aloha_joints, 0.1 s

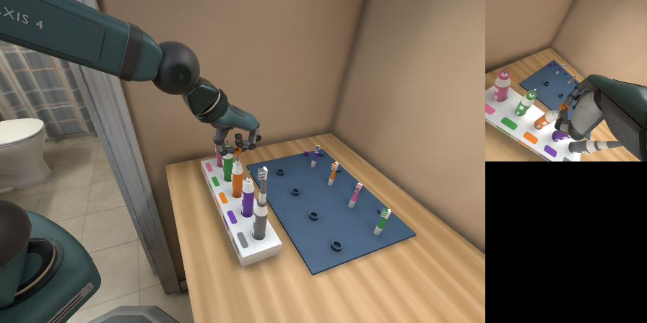R joints 35 -7 123 26 6, 438 -242 169, 4 4 -100, 77 -64 1, 5, tips 18 32 107, 18 60 108, 6 44 65. Torso joints 516. Base. Camera 53 -459 485, 70 38 -61, 49 -87 2
[0.609, -0.116, 2.155, 0.446, 0.099, 0.05, 0.018, 0.032, 0.107, 0.018, 0.060, 0.108, 0.006, 0.044, 0.065, 0.516, 0.000, 0.000, 0.000]

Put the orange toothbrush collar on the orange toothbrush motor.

[0.609, -0.109, 2.166, 0.428, 0.099, 0.00, 0.018, 0.035, 0.105, 0.019, 0.056, 0.106, 0.006, 0.044, 0.065, 0.516, 0.000, 0.000, 0.000]
